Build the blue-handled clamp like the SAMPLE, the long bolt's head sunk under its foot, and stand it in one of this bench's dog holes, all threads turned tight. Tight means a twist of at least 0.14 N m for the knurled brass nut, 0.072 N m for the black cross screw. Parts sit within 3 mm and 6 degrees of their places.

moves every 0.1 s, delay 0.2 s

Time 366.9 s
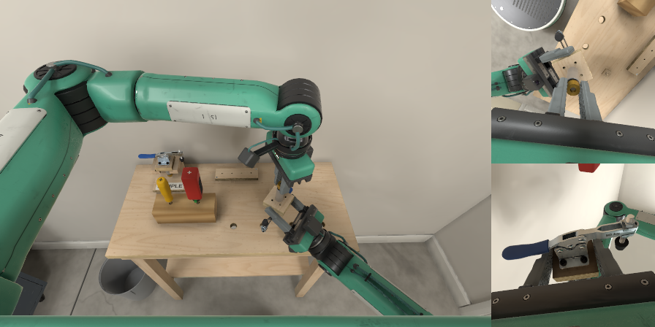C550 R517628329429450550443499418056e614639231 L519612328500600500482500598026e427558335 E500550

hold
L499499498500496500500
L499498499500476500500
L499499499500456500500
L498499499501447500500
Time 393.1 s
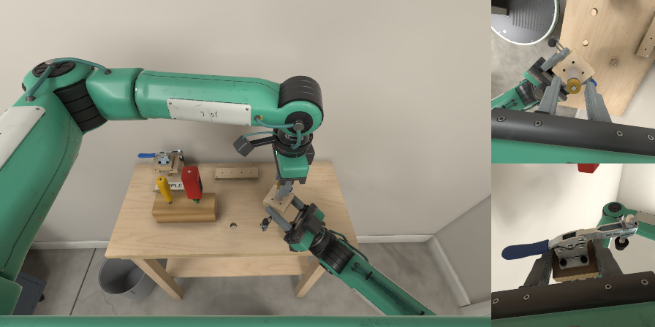C550 R516627329427450547444503417056e615639233 L519610328500600500492500600034e427557335 E500550

R495499501530495482500 L495480500502484498500
R494499501535493479500 L489483499502473496500
R495499501537493479500 L482490499502464494500
R495500501538493480500 L475498499502461492500
R494501501539493481500 L470504499500461491500
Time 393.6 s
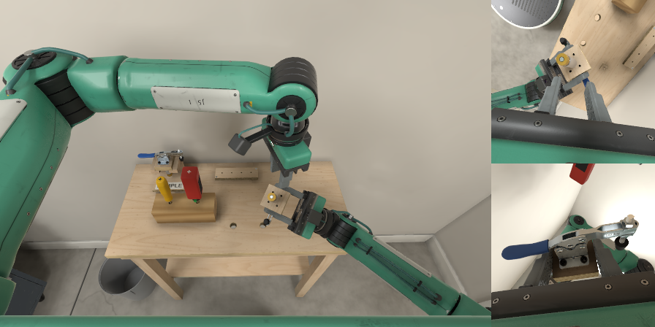C550 R514627330409461513463563431056e622632252 L515602328505600503454499589034e420553334 E500550

R495501501539493482500 L467509499499461491500
R496502501539493484500 L465512499498462490500
R497505502540494485500 L464514498497462490500
R497508503540494486500 L462515499497462490500
R497512503541493487500 L462516499497462489500
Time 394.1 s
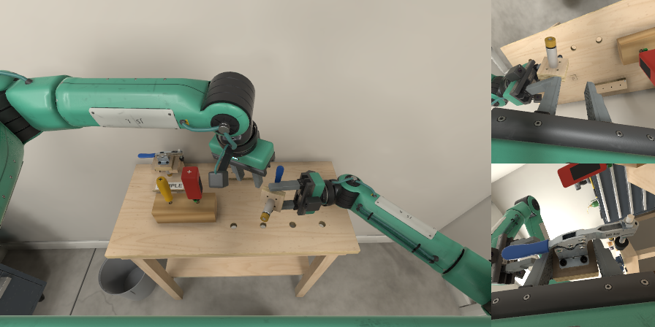C550 R513629331401497483498600494056e625623268 L497608328518598510407514534034e395561326 E500550

R496516503541493488500 L462516499496462489500
R497520503541494489500 L462515499495462489500
R497523503541494490500 L463515499495463489500
R498526504541493491500 L464515499496463489500
R498528505542493493500 L464515499496462489500e464510459
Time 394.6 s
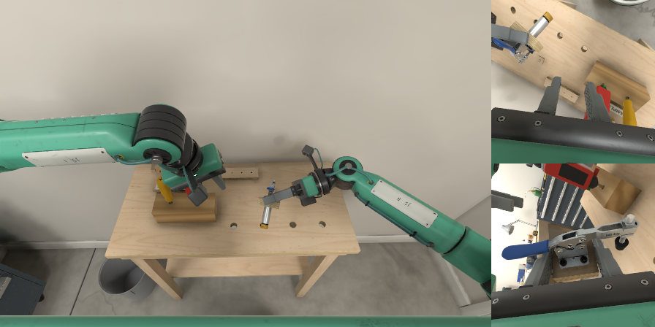C550 R511640334408535484516572568056e626619275 L477617328528594519413533464034e370571308 E500550

R498530505541493494500 L463515499495462488500e467505457
R497530504538494495500 L463515500495463488500
R498527502528496497500 L463515500496463488500
R499524501518497498500 L463514500496463487500
R500517501509499499500 L462515500496463487500
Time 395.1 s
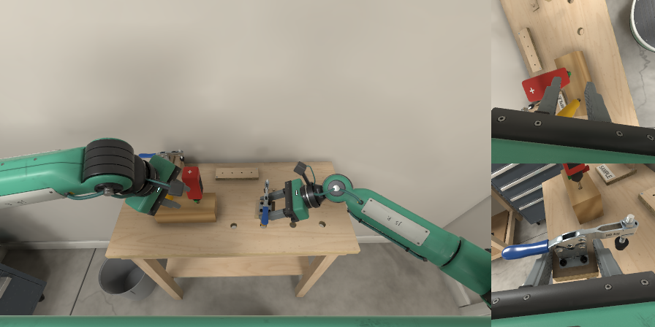C550 R510657337414550505511508599056e625623270 L456626329531590532468542415034e351576284 E500550

R501510500 L462515500495463487500
R501504499 L462515499496464486500
L462515500497464485500
L461515499496464483500
L461515499496465482500
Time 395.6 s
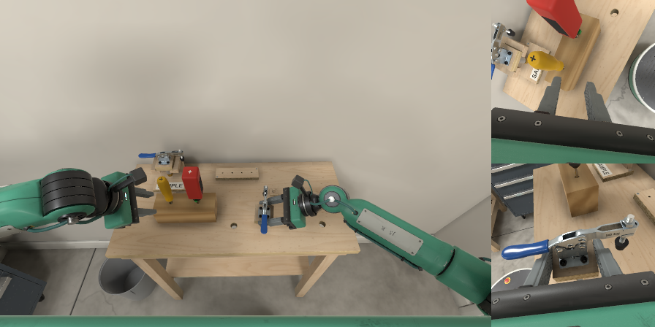C550 R510663337414550508510500600056e624625269 L435635330527585545541533415034e340572260 E500550

L461515500496467482500
L464513500497469481500
L472509499498476485500
L482506499498484490500
L491503499499492495500
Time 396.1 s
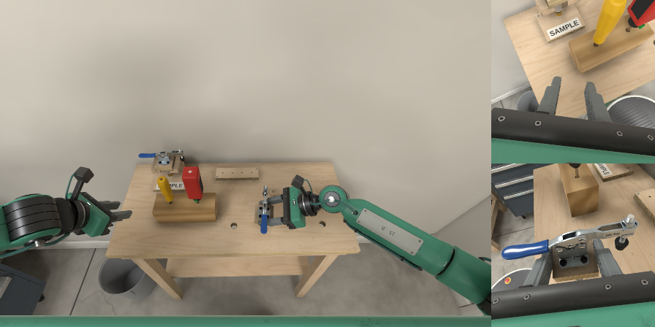C550 R510662337414551508510500600056e624624269 L415642330525580555588505453034e337562244 E500550

L498500499
L501499499500500500500
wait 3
R502498499
L502499499
hold
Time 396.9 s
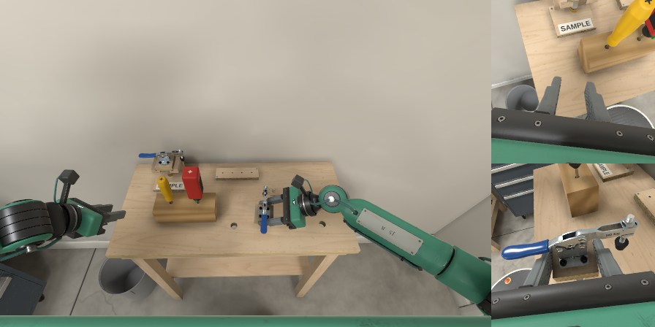C550 R510662337414551508510500600056e624624269 L413643330525579556591500459034e336561243 E500550

hold
hold
R501500498
R502501499
R502502499500499500500
R502503499
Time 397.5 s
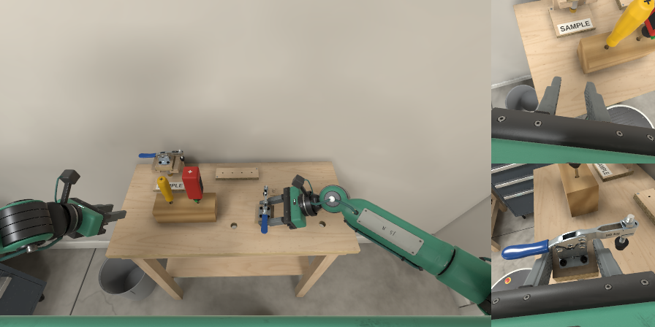C550 R510663337414551508510500600056e624624268 L413643331525579556591500459034e336561243 E500550

R501503499
R501503499
R501502499
R501501499
hold
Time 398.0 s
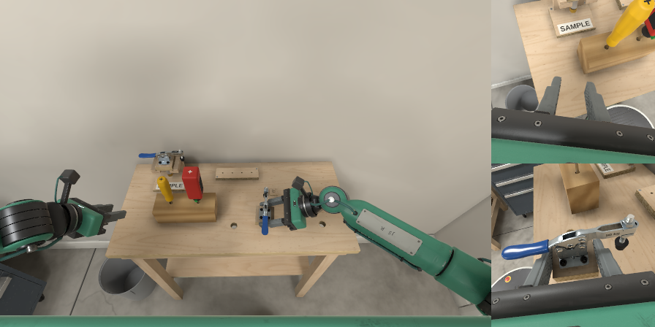C550 R511665337414551507509501600056e624625268 L413643331525579556591500459034e336561243 E500550

hold
hold
R500502499
R500506499
R501511499
R501514499
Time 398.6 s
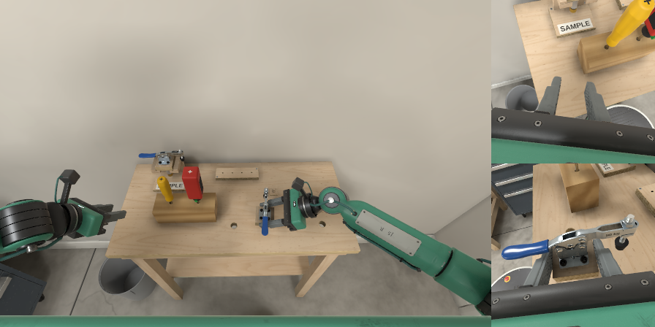C550 R511667337414551507509501600056e623626268 L413643331525579556591500459034e336561243 E500550

R501519499 L501499499
R501526499
R501530499
R499519499
R500508498
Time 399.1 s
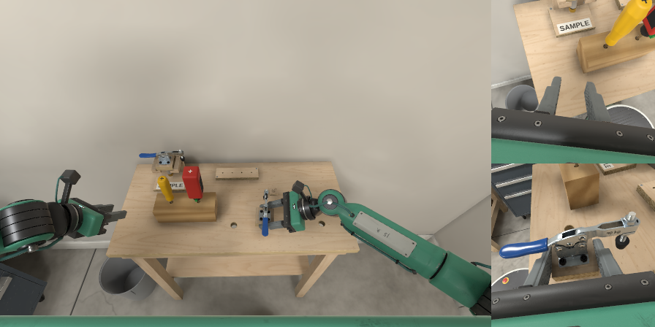C550 R511674338414550508509500600056e620629267 L413643331525579556591500459034e336562244 E500550

R501505498
R501503499
R500502499
hold
hold
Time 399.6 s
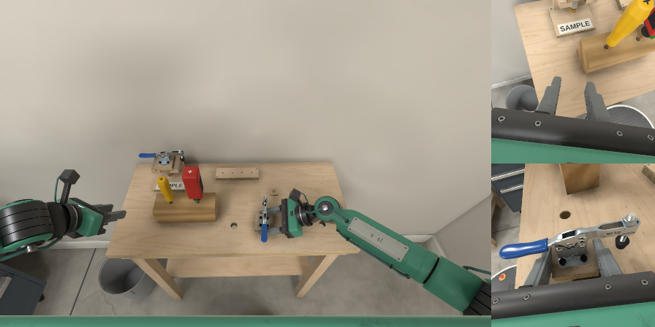C550 R511679337414551507509501600056e619630266 L413643331525579556591500459034e336561243 E500550

R501499499
hold
R500500499500500500518
hold
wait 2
R501500499
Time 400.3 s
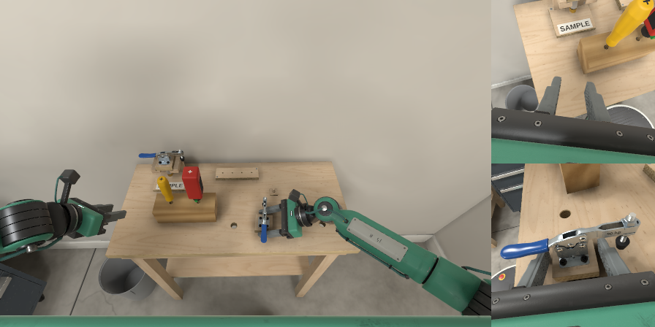C550 R511679337414551507509500600074e619630266 L413643331525579556591500459034e336561243 E500550

R505500499
R509499499
R516499498
R521499497
R524498497
R524495497500500499500
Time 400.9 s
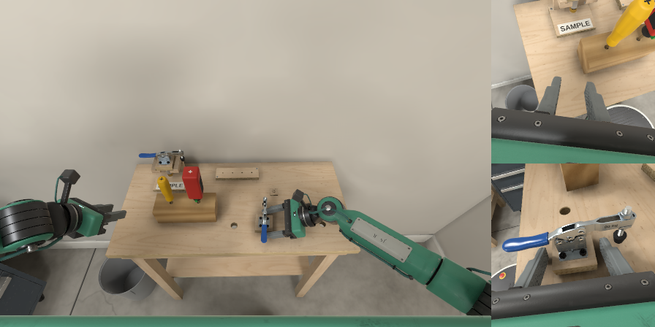C550 R516679337414551507509501600074e623628264 L413643331525579556591500459034e337561243 E500550

R526488497500500497500
R528479497499500495500
R529470497499500491500
R527466497500499488500
R521472498500499490500
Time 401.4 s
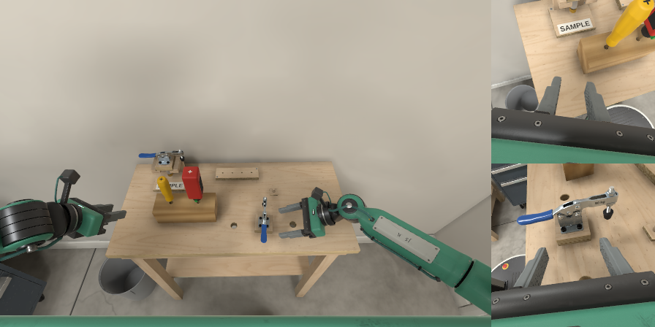C550 R530672336418556507509501600074e634618262 L413643331525579556591500459034e336561243 E500550

R514481498500500493500
R507490498
hold
hold
hold
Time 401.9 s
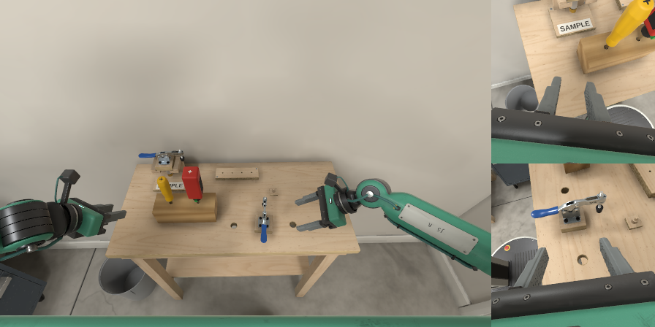C550 R538661335426567507509500600074e640609263 L413643331525579556591500459034e336561243 E500550

hold
R500500499
hold
hold
hold
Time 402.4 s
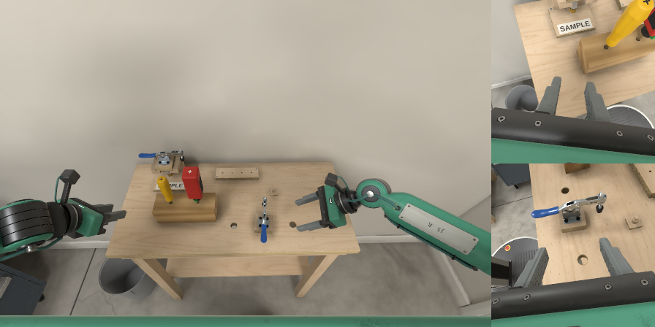C550 R538662335426567507509500600074e640609263 L413643331525579556591500459034e336561243 E500550

hold
hold
hold
hold
hold
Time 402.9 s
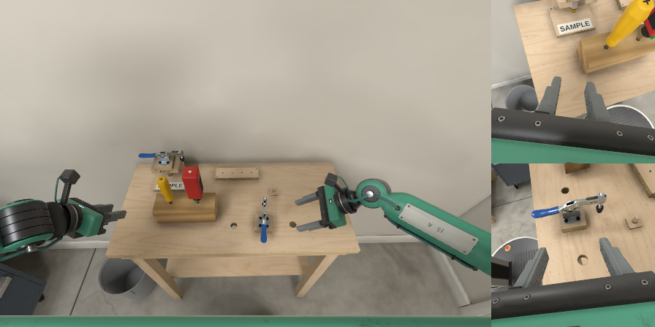C550 R538662335426567507509500600074e640609263 L413643331525579556591500459034e336561243 E500550

done
